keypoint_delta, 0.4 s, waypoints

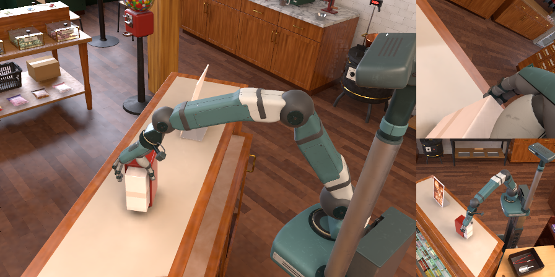R -167 838 962, 11 99 6, -99 11 5, 87, tips 16 -5 124, 21 97 125, 4 98 126. Camera 2242, 4 57 82, 100 -7 0

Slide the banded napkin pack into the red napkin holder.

R496500466496501501505501500t501500500i500501500m500500500
